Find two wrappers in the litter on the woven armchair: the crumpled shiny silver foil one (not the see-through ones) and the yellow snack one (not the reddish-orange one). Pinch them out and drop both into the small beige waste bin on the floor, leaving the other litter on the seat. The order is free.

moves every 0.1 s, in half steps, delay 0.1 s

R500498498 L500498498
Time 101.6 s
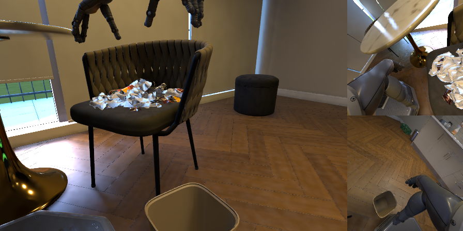C519 R500485373497600506592505462096t515488623i521606624m504606625r487607622l472604602e426462326 L441489423504600504600496498096t515512623i521394624m504394625r487393622l472396602e397413431

Lm500502500
Li498500500m500519499r500511501l500502501
R498500498 Li496500500m500544485r500542494l502524507
Li495500500m502555462r502563467l506554496
Lm502540457r503550448l507561468
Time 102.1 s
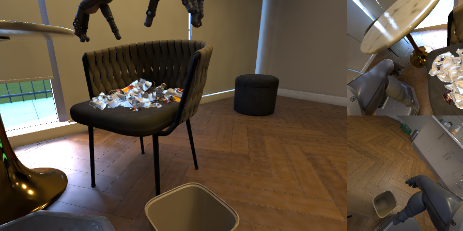C519 R500485373497600506592505462096t515488623i521606624m504606625r487607622l472604602e426462327 L441489423504600504600496498086t515512623i518395624m504429617r487424620l473412608e397413431

Li498500500m502517470l505538455
Lm501504487l501511465
Lm500501494l500500486
Lt500499500i500501500m500500495r500499495l500499494
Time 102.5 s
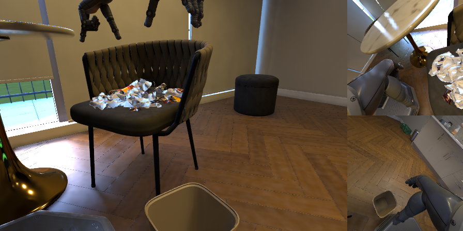C519 R500485373497600506592505462096t515488623i521606624m504606625r487607622l472604602e426462326 L441489423504600504600496498072t515512623i515395624m506457578r490460571l478462564e397413431

R508496489503502496500 L502502500502504500500t500491501i500509501
R520490477503504492500 L507506505504510503500t500487501i500512501
R534486465504506487500 L512508510505518505500t500485501i500515501r500500499
R546482455507510483500 L516510515507524507500t500487500i500514500
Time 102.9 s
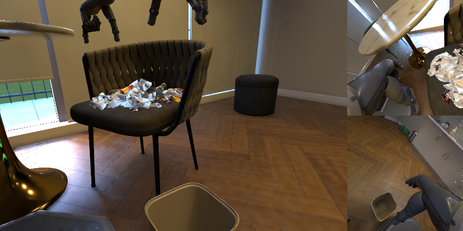C519 R503483370502600508592502460096t515488623i521606624m504606625r487607622l472604602e426464326 L442490424503600506600497492056t515502624i516406625m506456574r490459566l478461560e399413431

R551480450508512479500e506524487 L517510517508526510500t500487500i500513500e541492499
R552480446508512479500 L519510520508530512500t500486500i500512500e550480494
R552480446510512479500 L519508520507532516500t500492500i500506500l500499499e556478492
R554480447510512477500 L519508518507532517500t501480497i501519497m500500497r500500497l501499498e561474486
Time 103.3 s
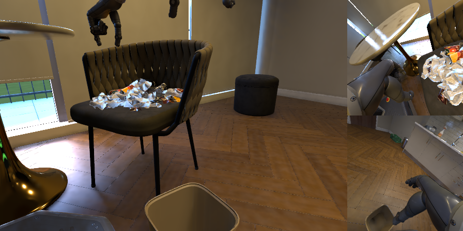C519 R515479359517598513587491452096t515488623i521606624m504606625r487607622l472604602e428469323 L446493429497599511595506471031t515485624i516422625m506456574r490460566l478461560e408411430

R556480447510510477500 L517506519507532517500t500498500i500502500m500500501r500501500l501500500e555476485
R554480447510510479500 L517506517505532517500t500493499i500508499m501500500r499500500
R554480447512512480500 L517506517505532519500t499507501i499493501m500500502r500500501l500500501
R554480447512512480500 L517506519504530521500i499495501
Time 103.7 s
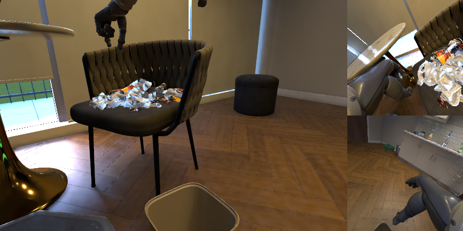C519 R528475348534592519581482444096t515488623i521606624m504606625r487607622l472604602e432475320 L450495433486598517583521449018t515476624i516431625m507457574r490460566l479461559e419407428

R549482450509510481500 L517506519502530521500
R542484459509508483500 L515506519500530520500
R532488467508506487500e511512494 L515506519499530520500
R523492476506504491500e507506497 L517506519499530520500e521510496
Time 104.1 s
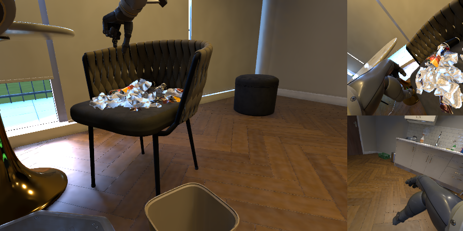C519 R539471338547585523574476437096t515488623i521606624m504606625r487607622l472604602e437481317 L453496439475594522565533432026t515481624i515425626m506457575r490460566l479461559e427408426

R513494486503502494500 L517506519498530522500e519516497
L519506520496530522500e515508497
L517506521494530521500
L519506522494530521500
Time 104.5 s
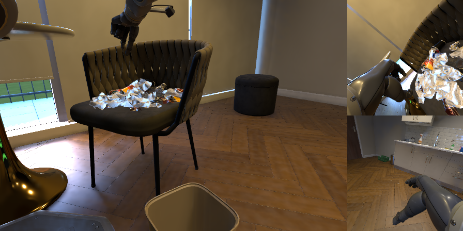C519 R541470336550583524572475435096t515488623i521606624m504606625r487607622l472604602e438482317 L457498444466590526541540418026t515482624i515425626m506457575r490460566l479461559e431410425

L519506522493530519500
L519508522491530519500e506506499
L520508524490530521500e495518507
L520510524490528521500e488520510
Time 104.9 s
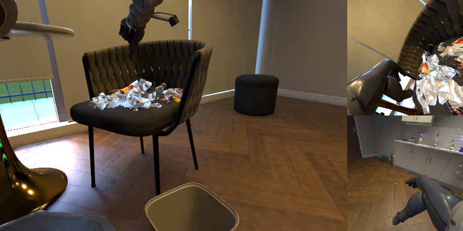C519 R541470336550583524572475435096t515488623i521606624m504606625r487607622l472604602e438482317 L461500449458586529515539409026t515482624i515425626m506457575r490460566l479461559e434410424

L522512526491528519500e481526513
L522512526489530518500e477528514
L524512526487530516500e475528514
L523514528487530516500e482518509
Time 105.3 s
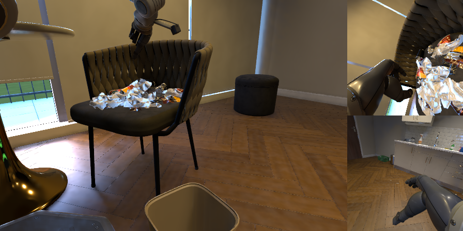C519 R541470336550583524572475436096t515488623i521606624m504606625r487607622l472604602e438482317 L466503455452582532488530405026t515482624i515425626m506457575r490460566l479461559e430416427

L525516531487532516500e495510503
L527518531487532514500e495510503
L529520531488532512500e484520507
L531524532488532510500e484524507
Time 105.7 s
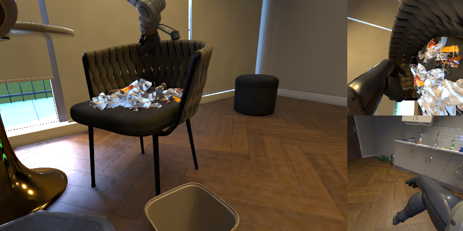C519 R541470336550583524572475435096t515488623i521606624m504606625r487607622l472604602e438482317 L472507463450579535463518409026t515482624i515425626m506457575r490460566l479461559e428419428

L535526534489534506500e491518505
L537530535489536504500e493514503
L537536533491536503500
L539540533494536499500
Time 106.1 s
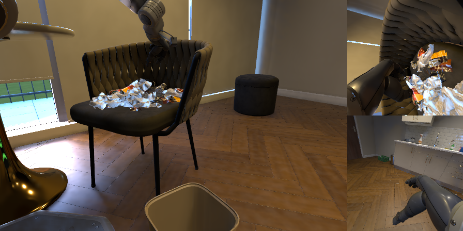C519 R541470336550583524572475436096t515488623i521606624m504606625r487607622l472604602e438482317 L480514471455579541440507420026t515482624i515425626m506457575r490460566l479461559e425423429

L541546532497538495500
L540552529499538494500e496548501
L534558524501536496500e488562500
L531560522502534498500e497566495
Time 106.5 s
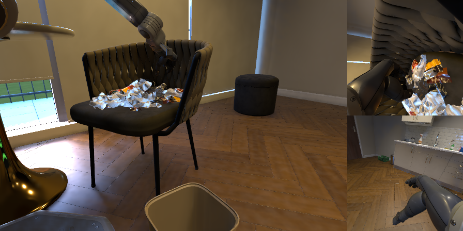C519 R541470336550583524572475435096t515488623i521606624m504606625r487607622l472604602e438482317 L489525479469581550420506440026t515482624i515425626m506457575r490460566l479461559e425430429

L524558516504530501500e506556491
L517550509503526505500e508548489
L511536504501518506500e504540490
L508524503501512504500e503530492
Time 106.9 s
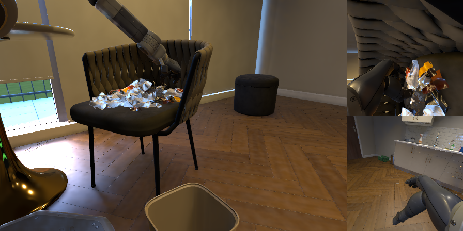C519 R541470336550583524572475435096t515488623i521606624m504606625r487607622l472604602e438482317 L494537482478579557409504459026t515482624i515425626m506457575r490460566l479461559e425442428

L504514501502508502500e503518494
Le503506496
hold
hold
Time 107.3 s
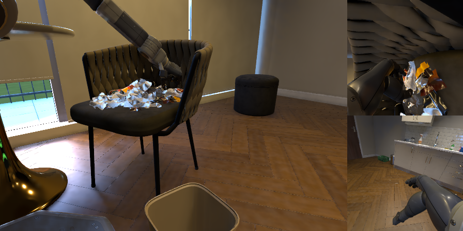C519 R541470336550583524572475435096t515488623i521606624m504606625r487607622l472604602e438482317 L495540483479578558407503463026t515482624i515425626m506457575r490460566l479461559e426446427

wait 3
R501500496 L498496498
hold
R499498496
R499498496
